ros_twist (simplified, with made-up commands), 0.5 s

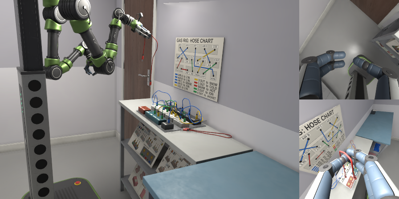R 541 -198 1372, 32 -78 -53, -92 -38 0, 0, tips 0 -3 145, 12 2 146, -12 2 147. L 359 343 1057, 10 33 -94, 48 -84 -24, 16, tips 0 17 130, 12 -16 131, -12 -16 130. Base. Camera -279 -1466 1334, 54 81 -24, 84 -55 3

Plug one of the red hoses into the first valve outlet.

right_twist: {linear: {x: 0.001, y: 0.000, z: 0.000}, angular: {x: 0.00, y: 0.00, z: 0.00}}
right_gripper: {position: 0.000}
right_thumb: {thumb_x: 0.000, thumb_y: 0.000, thumb_z: 0.000}
right_index: {index_x: 0.000, index_y: 0.000, index_z: 0.000}
right_middle: {middle_x: 0.000, middle_y: 0.000, middle_z: 0.000}
left_twist: {linear: {x: 0.001, y: 0.000, z: 0.000}, angular: {x: 0.00, y: 0.00, z: 0.00}}
left_gripper: {position: 0.016}
left_thumb: {thumb_x: 0.000, thumb_y: 0.000, thumb_z: 0.000}
left_index: {index_x: 0.000, index_y: 0.000, index_z: 0.000}
left_middle: {middle_x: 0.000, middle_y: 0.000, middle_z: 0.000}
cmd_vel: {linear: {x: 0.017, y: 0.159}, angular: {z: -0.008}}
